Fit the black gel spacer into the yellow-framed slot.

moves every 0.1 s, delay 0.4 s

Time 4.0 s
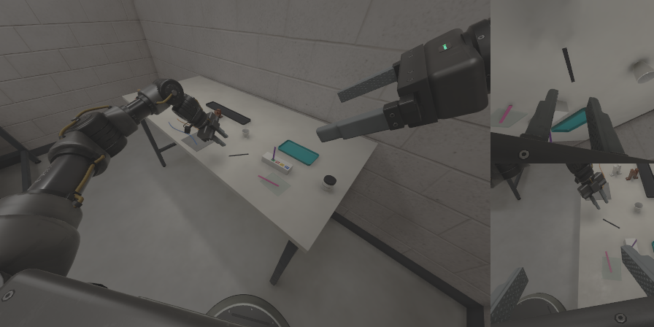C544 R533531307440564547554490584110e634505260 L478612397555581520513468594034e406561333

L507514503488483499500
L504511502491487499500
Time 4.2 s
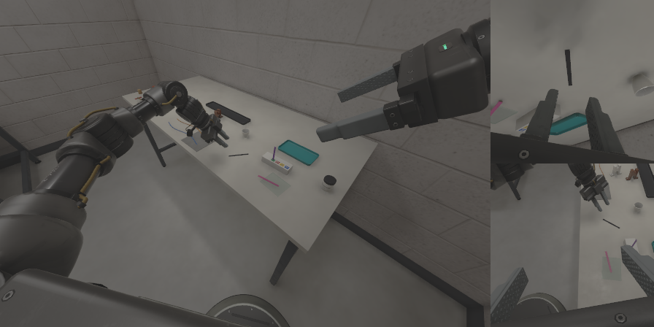C544 R533531307439564547554490584110e634505260 L479615398554582519502476597034e409563334

hold
L500501500
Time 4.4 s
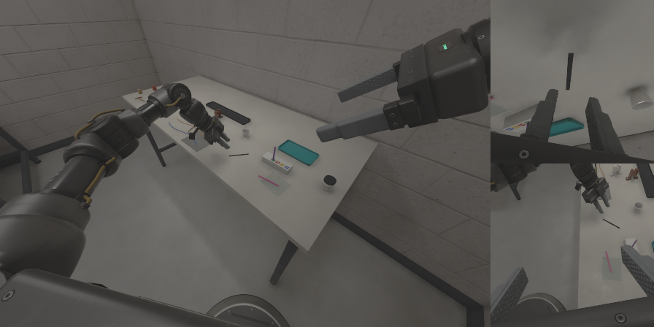C544 R533531307440564547554489584110e634505260 L481617398552583518490485598034e413564335

hold
hold
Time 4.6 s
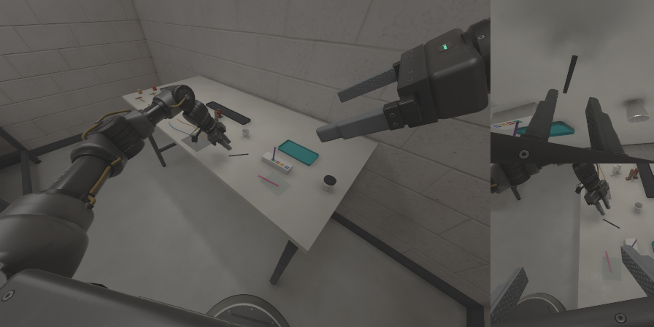C544 R533531307439564547554490584110e634505260 L482620399551584517480492598034e415565335

L509509502499501500500
L517517503497502500500
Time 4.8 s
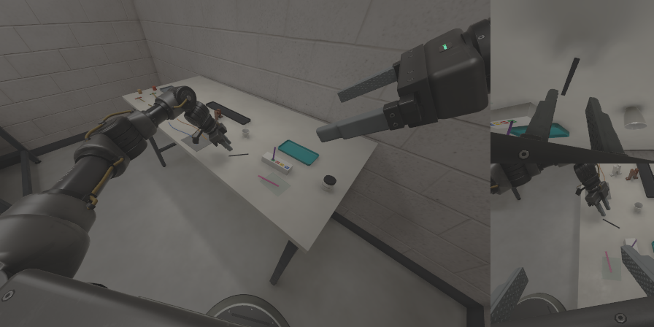C544 R533531307439564547554490584110e634505260 L482620399551584517479493597034e416565335

L523523504496503500500
L522521504496503500500
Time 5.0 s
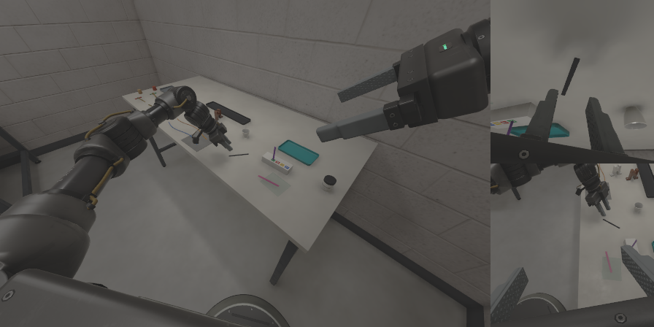C544 R533531307439564547554489584110e634505260 L482620399551584518479492597034e416565335

L517520503497503499500
L511517501498502499500
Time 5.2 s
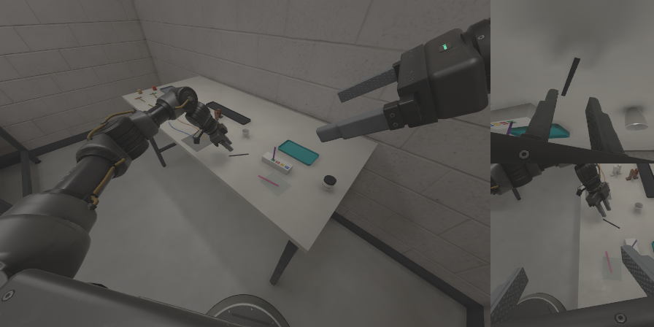C544 R533531307440564547554489584110e634505260 L485624400551585515480494598034e421565336

L505514500499501500500
L502510500
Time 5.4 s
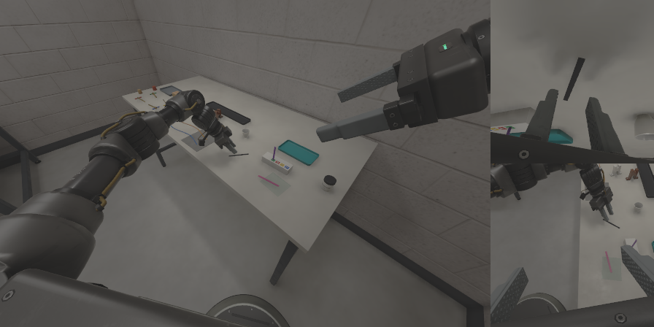C544 R533531307440564547554490583110e634505260 L489628400551585512482497598034e428565337

L501506500
L500502500500500500500
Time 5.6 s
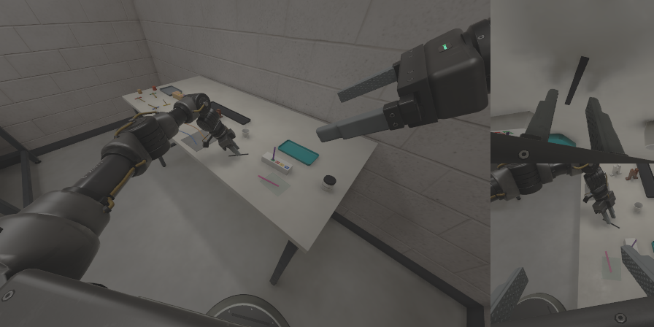C544 R533531307439564547554490584110e633505260 L491631401552585509484499599034e434566337

hold
hold
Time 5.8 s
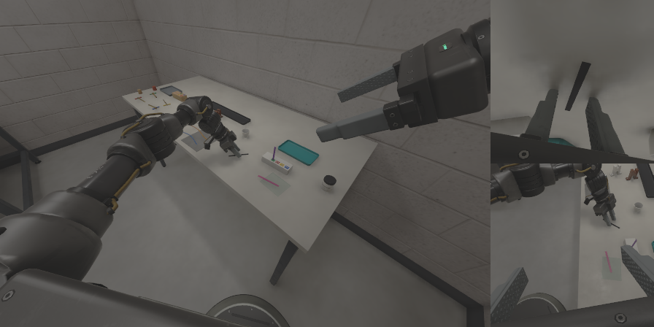C544 R533531307440564547554489584110e634505260 L492633401552585509484499599034e436566337

L500502500500500500466
hold
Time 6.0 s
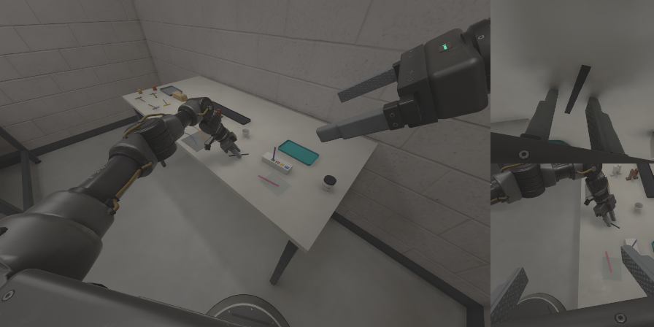C544 R533531307439564547554489584110e634505260 L492634401552585509484499599034e436566338

hold
hold
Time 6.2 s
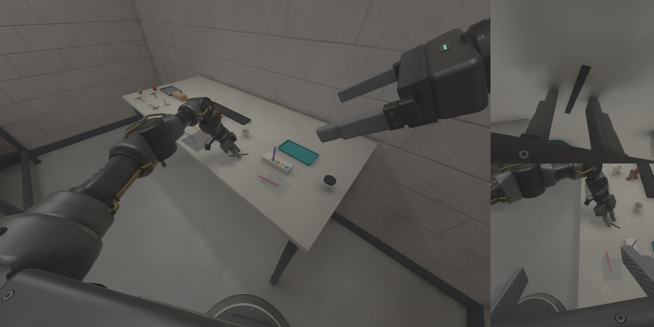C544 R533531307439564547554489584110e634505260 L492634401552585509484499599034e437566337

hold
hold
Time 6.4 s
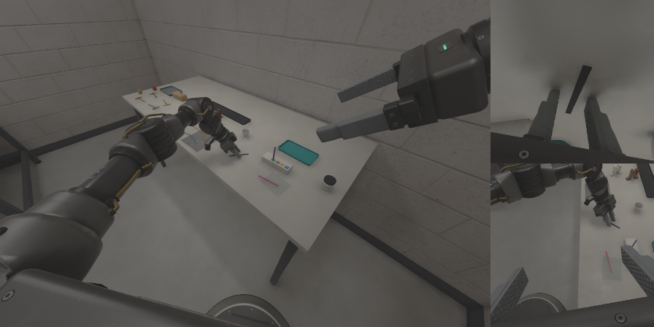C544 R533531307439564547554489584110e634505261 L492634400552585508485500599016e437566338

hold
hold
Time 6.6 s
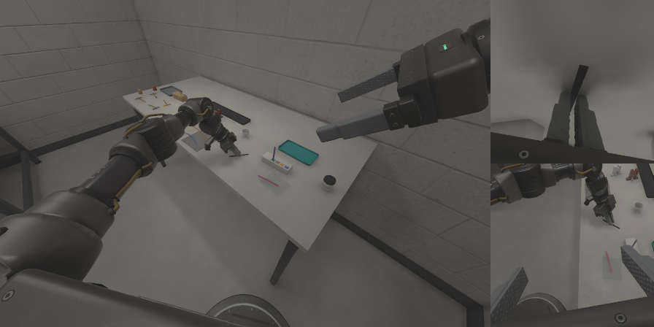C544 R533531307439564547554489584110e634505260 L492634401552585509484500599007e437566338

L501487500501501500500
L502472500503503500500
L503460499508508500500
L505461496512512501500
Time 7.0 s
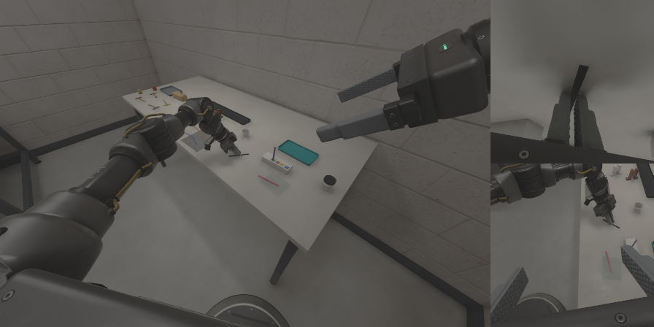C544 R533531307439564547554489584110e634505260 L492634401552585509484499599007e437566338

L507463495514514501500
L510467495515515501500
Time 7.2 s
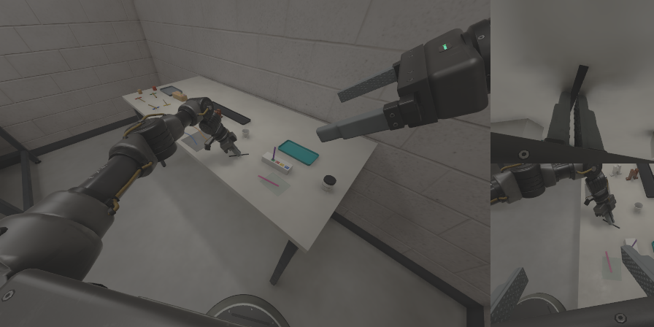C544 R533531307439564547554490584110e634505260 L492631401552585509485499599007e434564337

L512470494515515501500
L513474493515515502500
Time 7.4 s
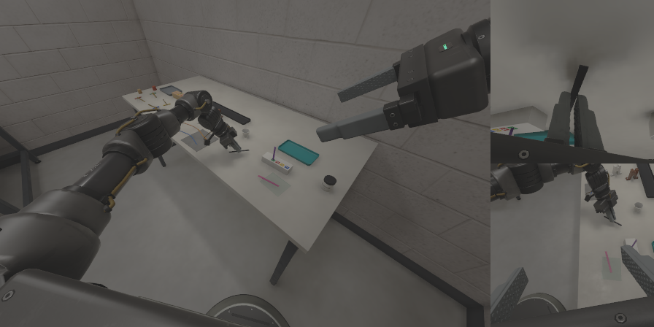C544 R533531307439564547554490584110e634505260 L493623400553584511491492599007e430562337

L514476492515515502500
L515478491515515502500
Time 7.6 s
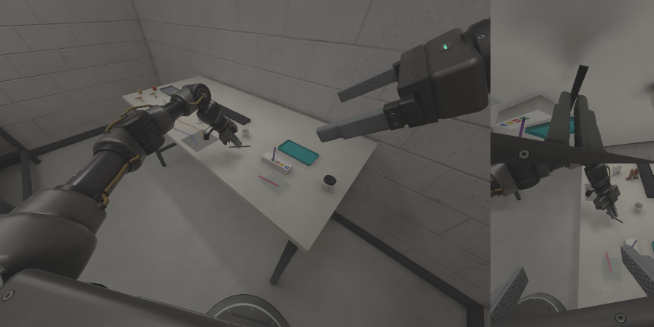C544 R533531307439564547554490584110e634505260 L495616400553584514501483599007e426560338

L516481491515514502500
L517483490515514503500
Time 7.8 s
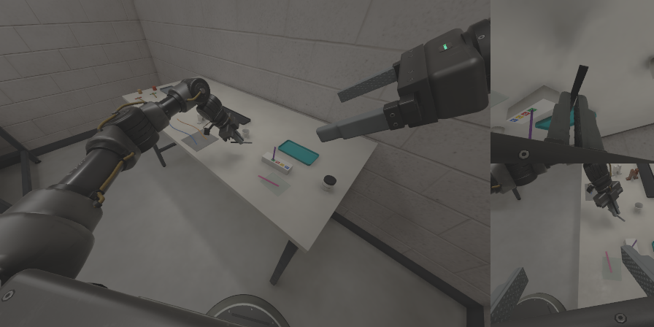C544 R533531307439564547554490584110e634505260 L497611398554582517511473596007e424558337

L517486490516514503500
L518487489516514503500
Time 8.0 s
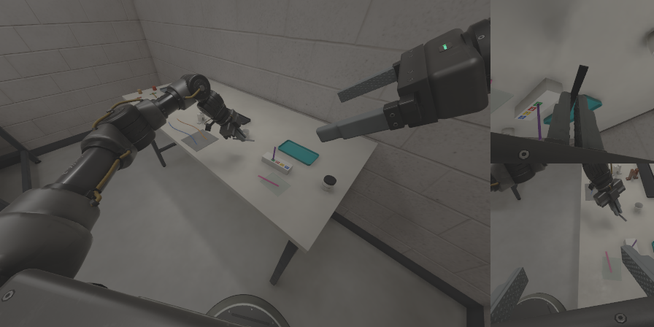C544 R533531307439564547554490584110e634505260 L500606397554581520521463591007e423557337

L518489489516513504500
L519490488516513504500e500493501
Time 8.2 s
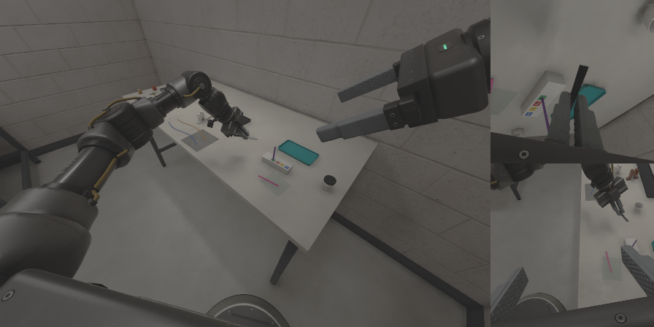C544 R533531307439564547554490584110e634505260 L503603395555580524530455584007e422556337

L520492488516514505500
L519494489515514505500
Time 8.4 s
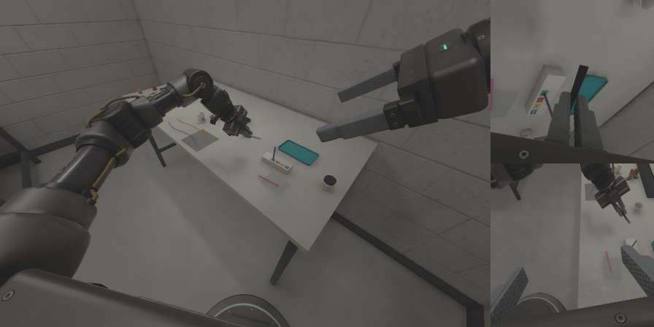C544 R533531307439564547554490584110e634505260 L506600393556579527539447575007e421556337

L519496489515513505500
L518497489516512505500
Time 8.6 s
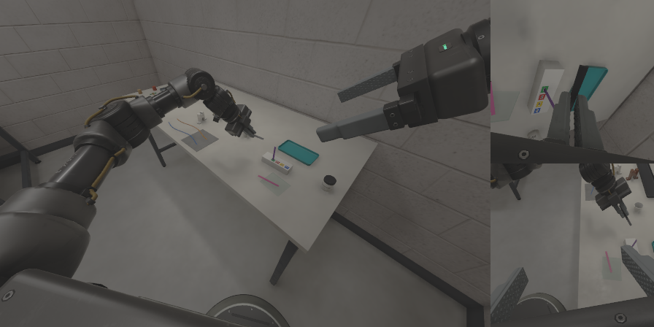C544 R533531307439564547554490584110e634505260 L510598391556577530546440566007e421555337

L518498489516512506500
L518498489516513506500
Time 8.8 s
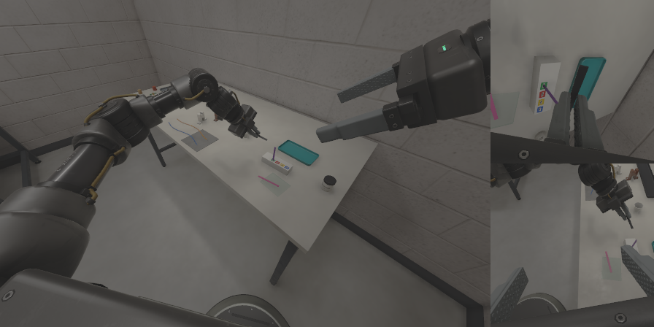C544 R533532307439564547554489584110e634505260 L514597389556576533554436554007e422554337

L518500489516513506500
L517501490516512506500
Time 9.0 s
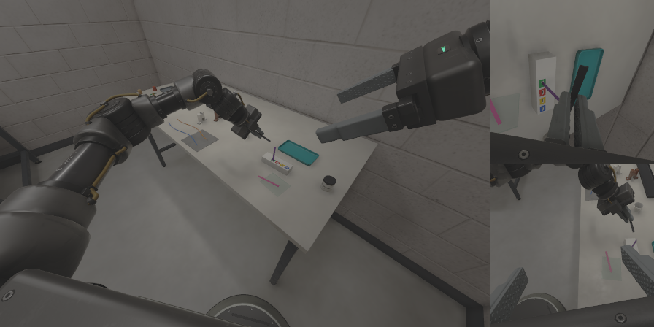C544 R533532307439564547554490584110e634505260 L517596387557574536561433542007e423553337

L515502491516512507500
L514502491516512508500
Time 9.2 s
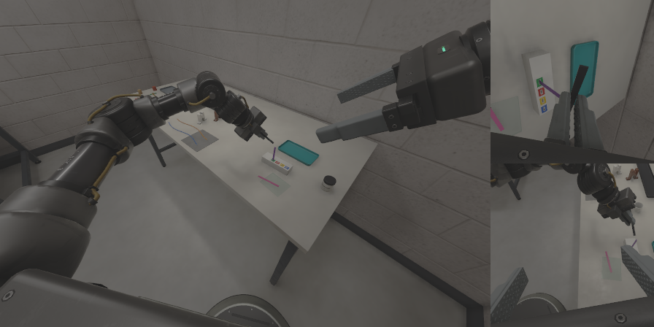C544 R533532307439564547554490584110e634505260 L521596384557572539567432530007e425553337

L514504491516512508500
L514505492516511508500
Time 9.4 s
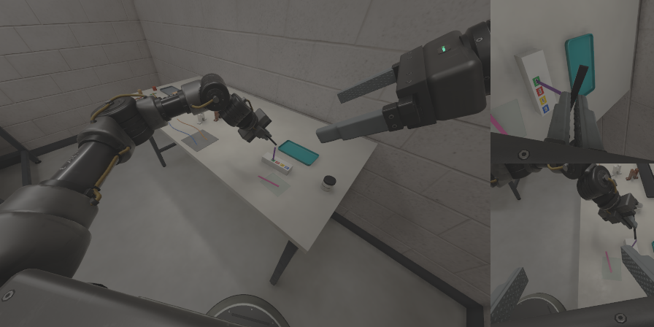C544 R533532307439564547554490584110e634505260 L524596382558570542571432516007e426553338

L512506493516511508500
L511505494516511508500
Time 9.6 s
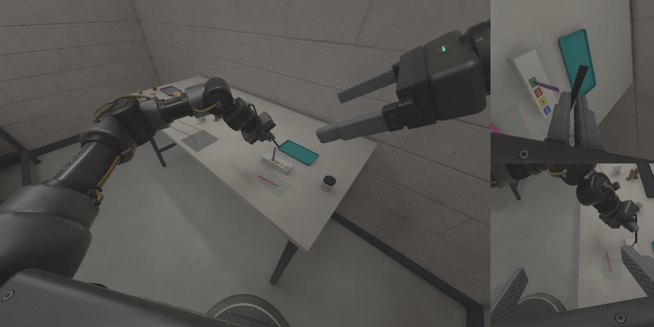C544 R533532307439564547554490584110e634505260 L527596381558568545575434503007e427553338

L509506494516511509500
L509507495516510509500
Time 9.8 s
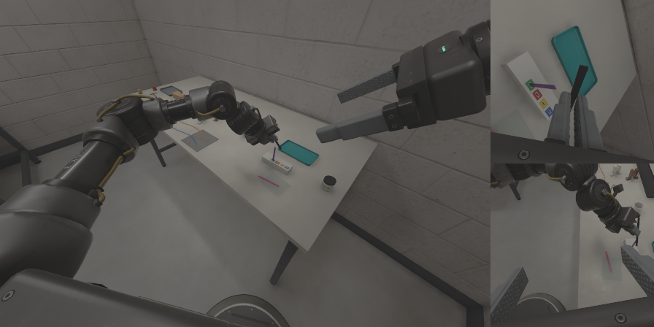C544 R533532307439564547554490584110e634505260 L530597379557567548579439490007e429553338

L508508495516510509500
L507509496516510510500
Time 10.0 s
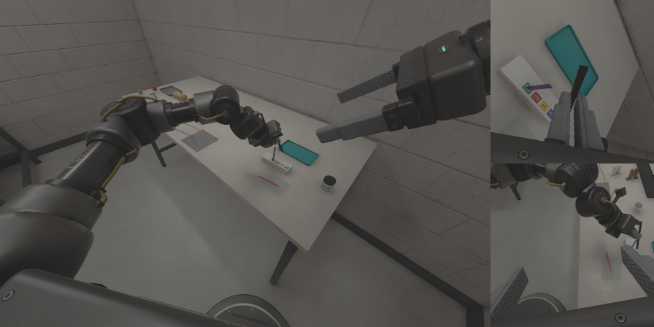C544 R533532307439564547554490584110e634505260 L532598378557564550581445478007e431553338

L506508497516510510500
L505509497516510510500
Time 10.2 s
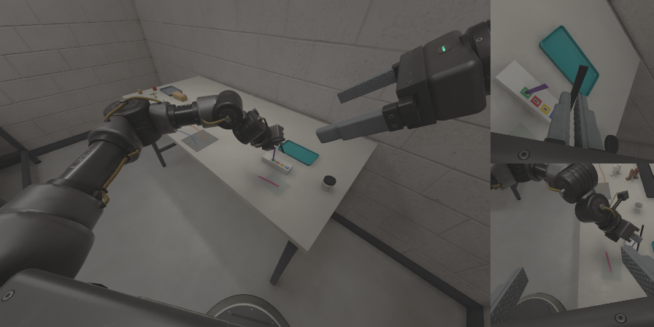C544 R533532307439564547554490584110e634505260 L534599377557562553582453466007e432553338

L503509498516509510500e505497501
L503510499515509510500e505497501
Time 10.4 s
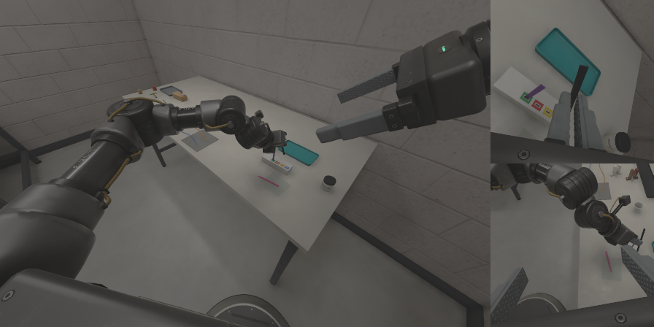C544 R533532307439564547554490584110e634505260 L536601376557560556582463456007e433554338

L503512499513508509500e504503501
L502514499510506507500e503506501
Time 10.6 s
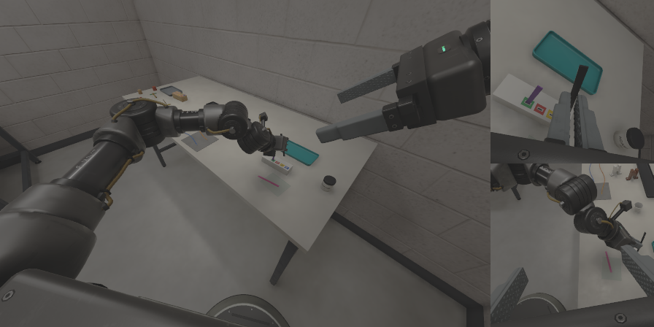C544 R533532307439564547554490584110e634505260 L537602375557558558581474447007e434554338

L501516499506503504500e502510500
L500514500e501508500
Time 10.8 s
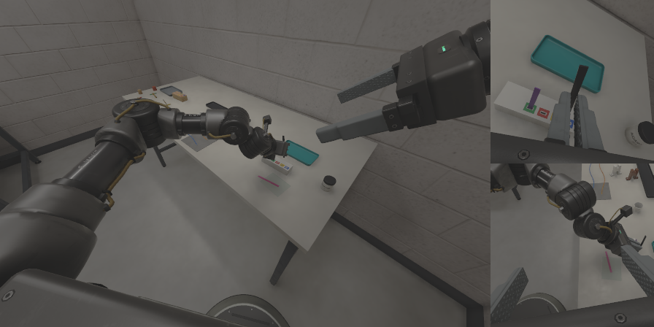C544 R533531307439564547554490584110e634505260 L538604375557555561579485440007e435553338

Le500507499
L499503500
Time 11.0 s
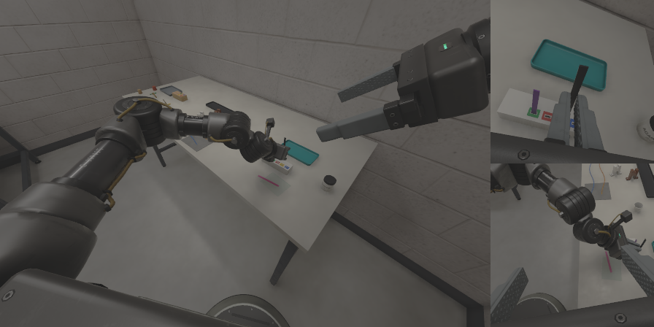C544 R533531307439564547554490584110e634505260 L538606375557554563576495435007e436554338

hold
L500500499
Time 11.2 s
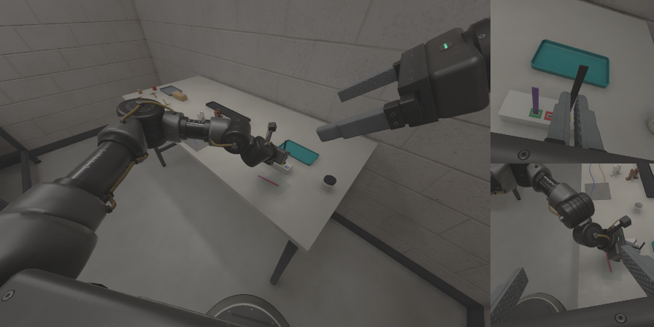C544 R533531307439564547554490584110e634505260 L538610375556553564575500434007e436556338

hold
L501502500
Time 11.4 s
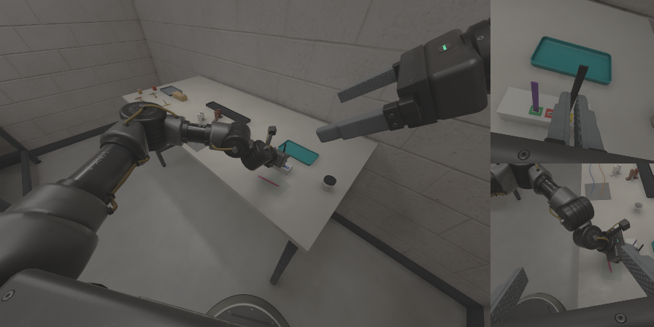C544 R533531307439564547554490584110e634505260 L538611375556553564575500434007e436557338

L503505500501500501500
L504507499502500502500
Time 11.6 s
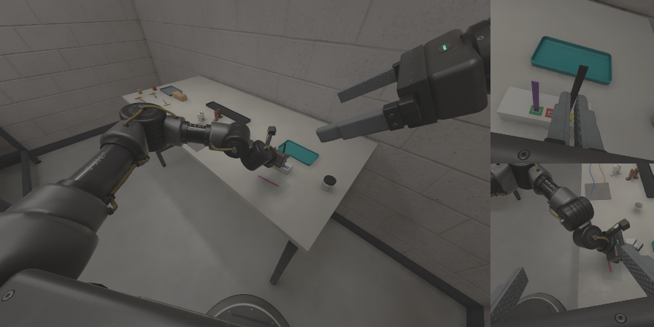C544 R533531307439564547554490584110e634505260 L538611375556553564575500434007e436557338

L503507499
L501506500
L499505500
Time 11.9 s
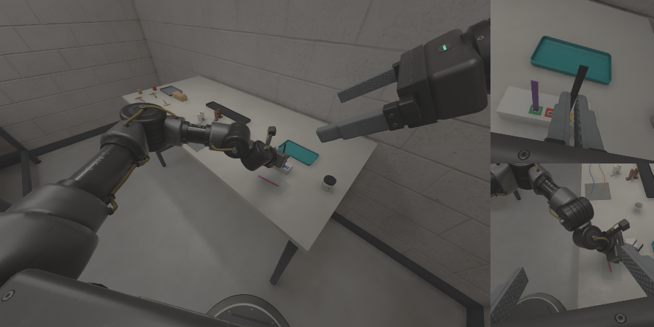C544 R533531307439564547554490584110e634505260 L538612375556553564575500434007e437557338

L499503500
hold
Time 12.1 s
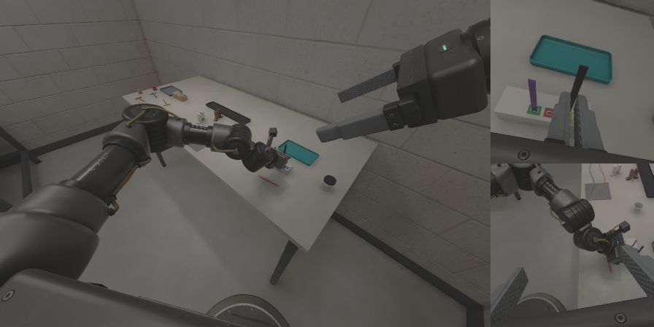C544 R533531307439564547554490584110e634505260 L539613374555553564575502434007e438558338

hold
hold
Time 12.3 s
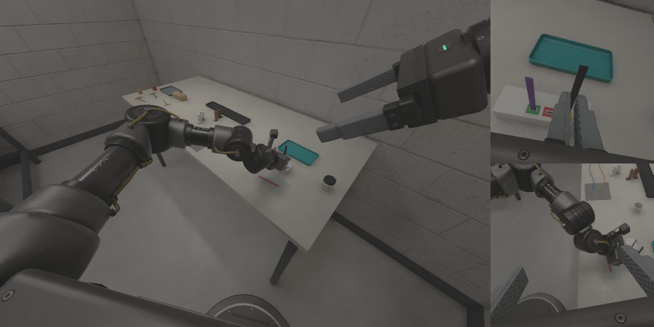C544 R533531307439564547554490584110e634505260 L539614375555553565575502434007e438559338

L500502499
L500503500
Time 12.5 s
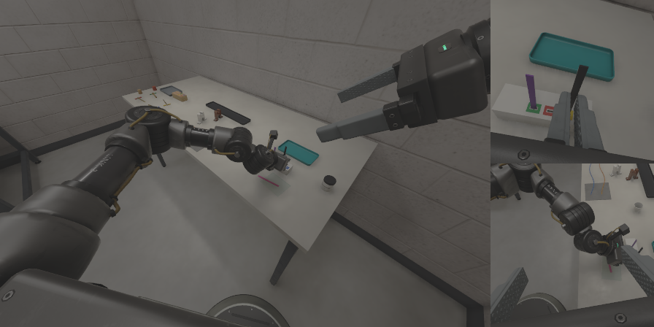C544 R533531307439564547554490584110e634505260 L539615375555553565575502434007e438559338

L500505500
L500504500
hold
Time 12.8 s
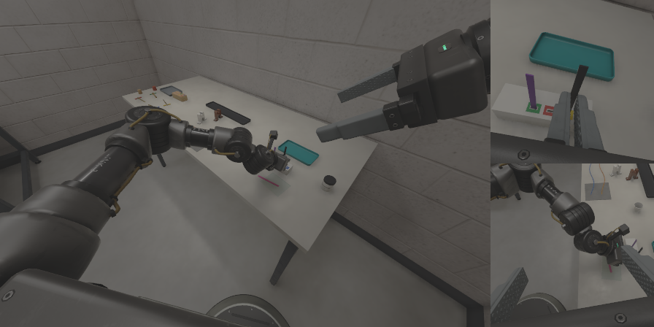C544 R533531307439564547554490584110e634505260 L539615375555553565575502434007e438559338

hold
hold
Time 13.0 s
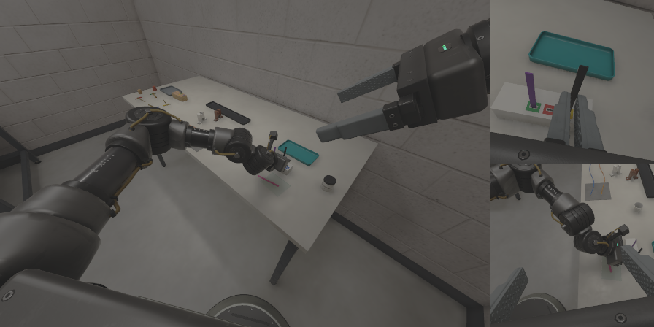C544 R533531307439564547554490584110e634505260 L539616375555553565575502434007e438560338

L500504500
L500509500
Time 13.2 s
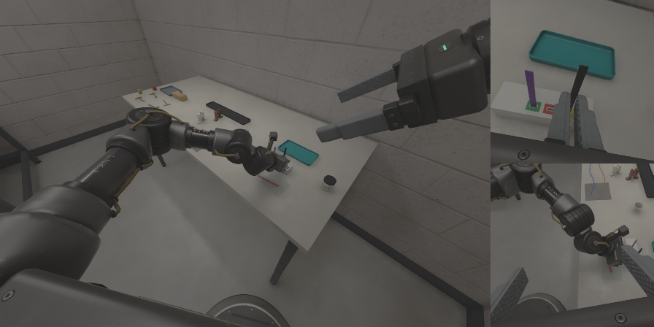C544 R533531307439564547554490584110e634505260 L539617374555553565575502434007e438560338

L500512500
L500512500
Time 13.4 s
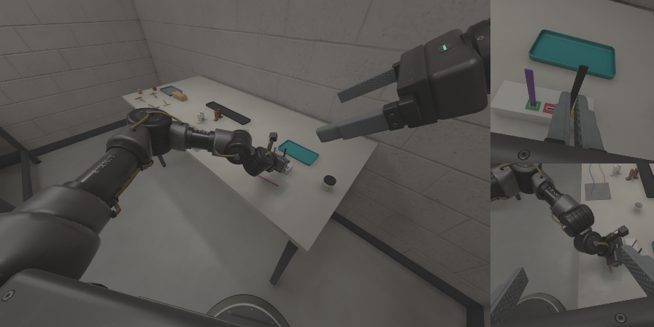C544 R533531307439564547554490584110e634505260 L539617374555553565575502434007e438560338

L500509500
L500506500
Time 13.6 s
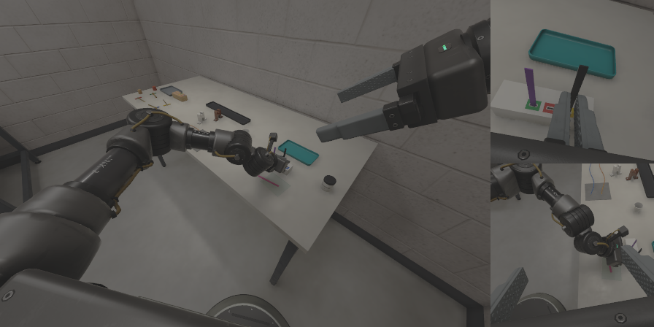C544 R533531307439564547554490584110e634505260 L539618375555553565575502434007e438561338

L500503500
hold
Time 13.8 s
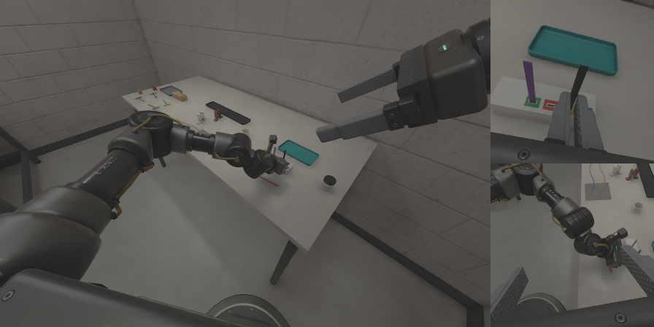C544 R533531307439564547554490584110e634505260 L539621374555553565575502434007e438563338

hold
hold
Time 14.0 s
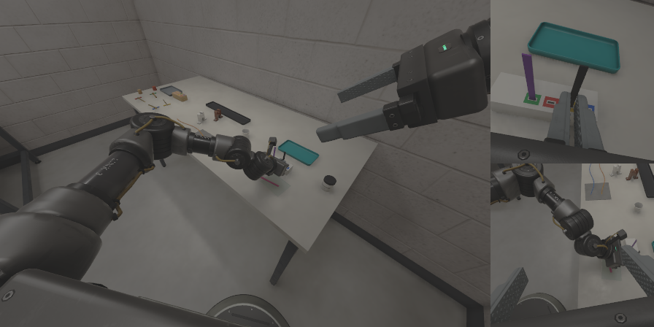C544 R533531307439564547554490584110e634505260 L539622375555553565575502434007e439563338

L500502499499500500511
hold
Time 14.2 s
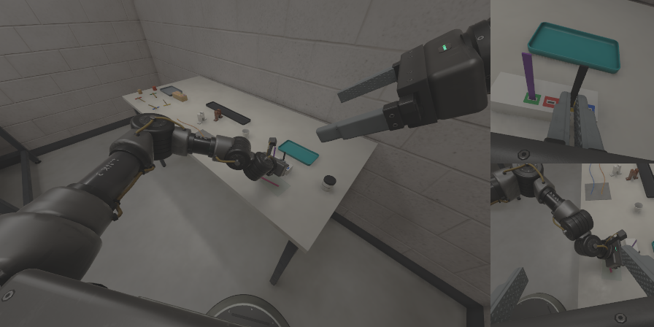C544 R533531307439564547554489584110e634505260 L540622375555552565575502434007e438564338

hold
hold
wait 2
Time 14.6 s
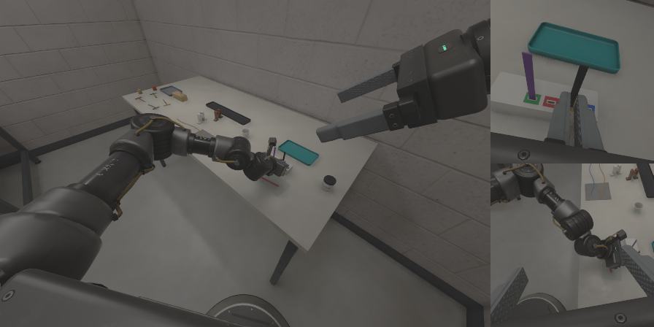C544 R533531307439564547554490584110e634505260 L540622375556552565575502434011e438564338

L498497499
L495493496
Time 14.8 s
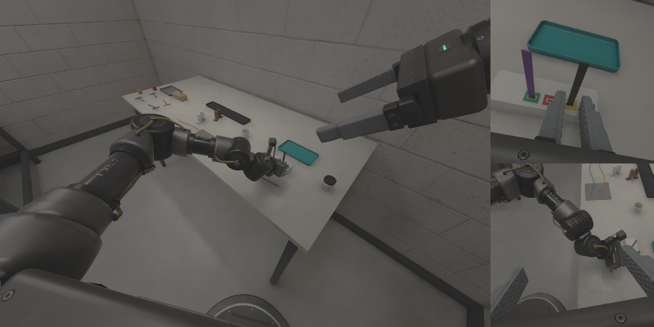C544 R533531307439564547554490584110e634505260 L539622374555553564575502434018e438564338

L492487491500500500508
L489482486
L485477484500500501526
